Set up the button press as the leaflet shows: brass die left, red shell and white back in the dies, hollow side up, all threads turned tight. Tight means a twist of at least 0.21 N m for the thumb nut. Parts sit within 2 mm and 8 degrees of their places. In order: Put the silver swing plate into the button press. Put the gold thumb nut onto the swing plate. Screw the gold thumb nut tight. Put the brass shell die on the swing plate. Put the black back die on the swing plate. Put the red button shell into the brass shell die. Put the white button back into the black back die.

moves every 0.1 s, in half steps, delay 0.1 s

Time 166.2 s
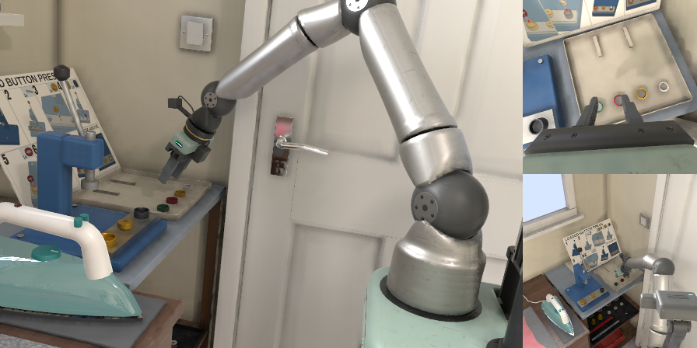C516 R456594548456587520541500591043e548490503

R503518515
R501514508
R500508503
hold
R500504500
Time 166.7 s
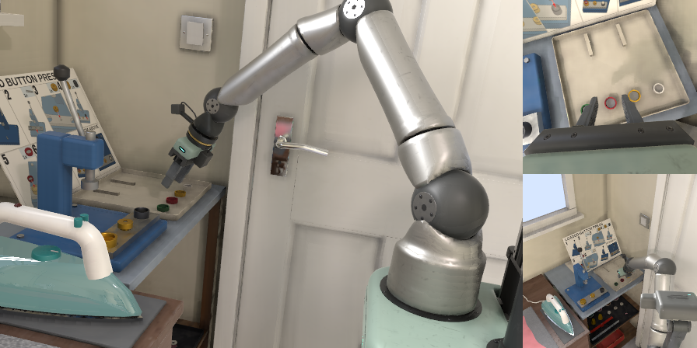C516 R457598552456587520541500591043e548493506

R500502500
hold
hold
hold
R500516500
R501530498
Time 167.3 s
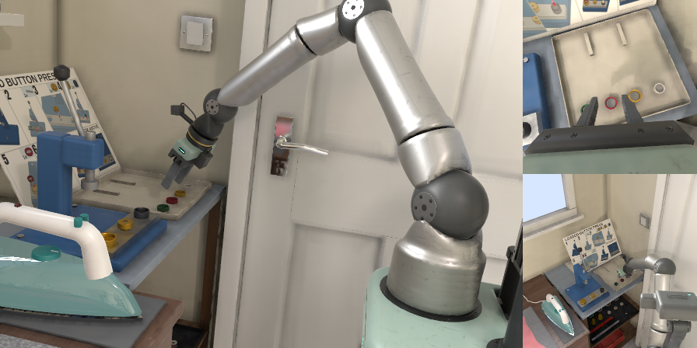C516 R457598552456587520541500591043e547493506

R500534500
R500528500
R500522500500498500500
R501514498
R500506500
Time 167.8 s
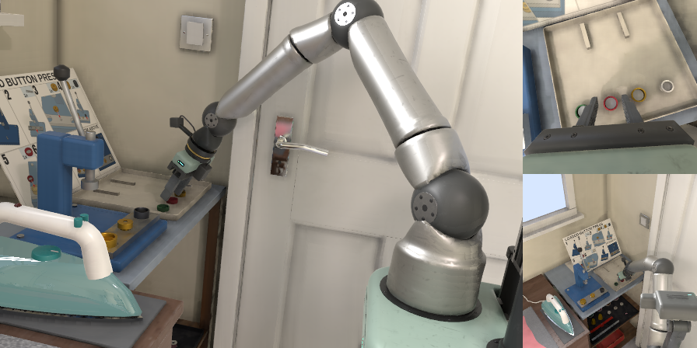C516 R457606552456588519540500592043e545497508

hold
hold
R502500501500500500480
hold
hold
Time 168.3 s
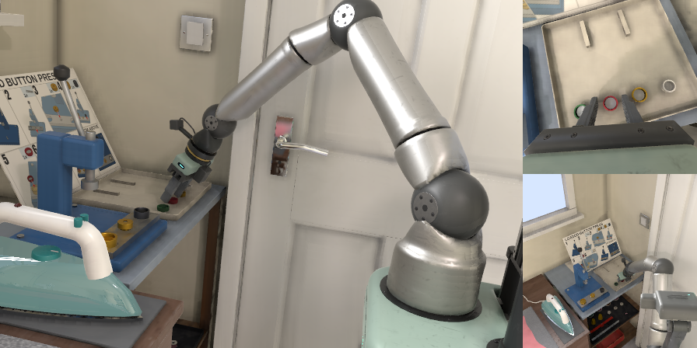C516 R457607552456587519540500592039e544497509

hold
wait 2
R498478499
R499454494
R496436476
R491436454
